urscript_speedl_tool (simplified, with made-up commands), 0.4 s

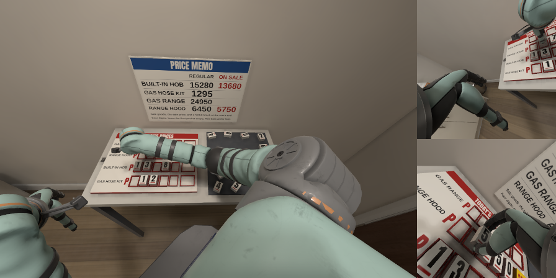R -241 575 421, 0 100 0, -4 0 100, 36, tips 13 14 105, 18 63 105, 4 63 105. L -326 414 114, 0 100 0, 73 0 -69, 81, tips 13 10 103, 18 -89 104, 3 -90 105. Base. Head -47 47. Camera 631, 4 76 65, 100 -5 0

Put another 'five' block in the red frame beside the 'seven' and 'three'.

right: speedl(in_tool([0.001, 0.001, 0.008, 0.01, 0.00, 0.01]), a=5)
right: rq_move(189)
right: set_thumb([0.002, -0.007, 0.000])
right: set_index([-0.001, 0.005, 0.001])
right: set_middle([0.000, 0.003, 0.001])
left: speedl(in_tool([0.001, 0.000, 0.000, 0.00, 0.00, 0.00]), a=5)
left: rq_move(0)
left: set_thumb([0.000, 0.000, 0.000])
left: set_index([0.000, 0.000, 0.000])
left: set_middle([0.000, 0.000, 0.000])
set_base([0.000, 0.000, 0.000])
set_head([0.00, 0.00])
